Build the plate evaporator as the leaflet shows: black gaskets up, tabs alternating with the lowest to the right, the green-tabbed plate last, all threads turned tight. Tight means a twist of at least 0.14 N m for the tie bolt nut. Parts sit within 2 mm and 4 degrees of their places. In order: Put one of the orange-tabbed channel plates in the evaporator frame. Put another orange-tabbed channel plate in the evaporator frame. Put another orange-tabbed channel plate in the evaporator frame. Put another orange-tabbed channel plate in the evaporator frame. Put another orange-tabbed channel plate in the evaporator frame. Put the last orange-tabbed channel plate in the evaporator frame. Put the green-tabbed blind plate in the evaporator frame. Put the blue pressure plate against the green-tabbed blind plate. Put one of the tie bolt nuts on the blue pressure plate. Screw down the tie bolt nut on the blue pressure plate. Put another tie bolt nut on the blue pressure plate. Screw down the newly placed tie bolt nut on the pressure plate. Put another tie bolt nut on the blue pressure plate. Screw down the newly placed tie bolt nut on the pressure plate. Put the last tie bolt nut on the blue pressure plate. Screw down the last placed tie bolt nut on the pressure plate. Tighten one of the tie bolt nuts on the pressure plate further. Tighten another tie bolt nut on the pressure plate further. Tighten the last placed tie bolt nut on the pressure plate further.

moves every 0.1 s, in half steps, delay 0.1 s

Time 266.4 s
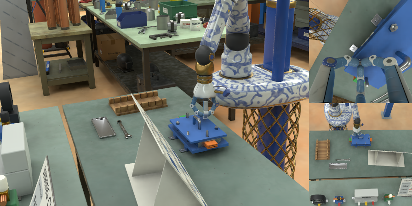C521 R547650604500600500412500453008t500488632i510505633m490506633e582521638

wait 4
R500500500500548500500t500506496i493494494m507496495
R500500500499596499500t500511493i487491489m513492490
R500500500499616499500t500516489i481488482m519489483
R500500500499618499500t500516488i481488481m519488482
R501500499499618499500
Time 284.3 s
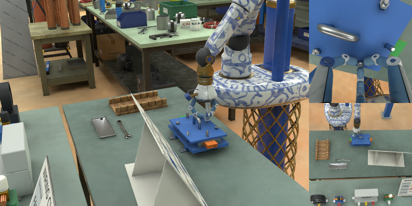C521 R548651604500600500468500595018t500483633i515508632m485508632e597528628

R500500500501384501500
R499500499500382500500
R500498500500380500500
R499498501501380501500
R499498501501380501500t500505500i496498501m504498500e471490516
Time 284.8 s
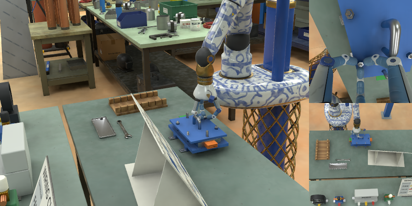C521 R548651604500600500403500526018t500483633i515508632m485508632e589525633

R500500500501380501500
R500500500501404501500t500505500m504498500
R500500500500452500500t500499500i495497500m504498500
Rt500499500i499499500m504498500
Rt500503498i496497497m504498497
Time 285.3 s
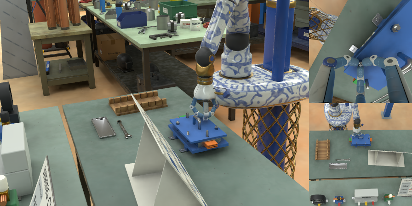C521 R548651604500600500412500452010t500486633i510506634m489506633e582522637

Rt500510494i488493490m511494491
R500500500500526500500t500515489i482490483m518490483
R500500500500572500500t500513491i484491486m516491486
R500500500499606499500
R500500500499620499500i483490485m517490485
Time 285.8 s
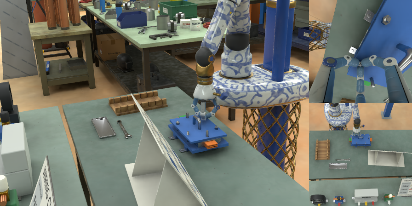C521 R548651604500600500400500495008t500488632i510506632m490506632e586523635

R500500500499620499500t500513490i483490484m518490484
R500500500499618499500t500514489i482490483e539516477
R500500500499618499500i481489483m519489483
R501500499499618499500
R501500499499618499500
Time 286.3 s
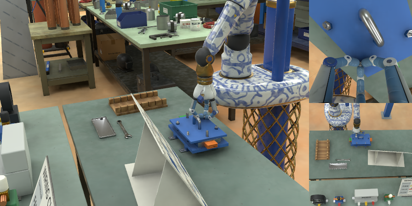C521 R547651605500600500450500587008t500488632i510506632m490506632e595527629

R500500500499618499500
R501500499499620499500e543528476
R501500499500618500500
R501500499500620500500
R501500499499618499500t500514489i481489482m519489482
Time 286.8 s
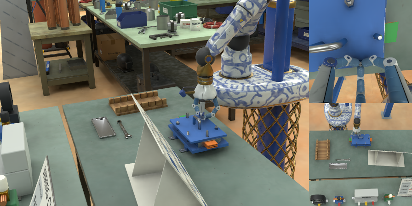C521 R547651605500600500553500585007t500489632i510506633m490506633e605534623

R501500499499620499500e534534478
R501500499499620499500
R501500499499618499500
R501500499499620499500e532538481
R501500499500620497500
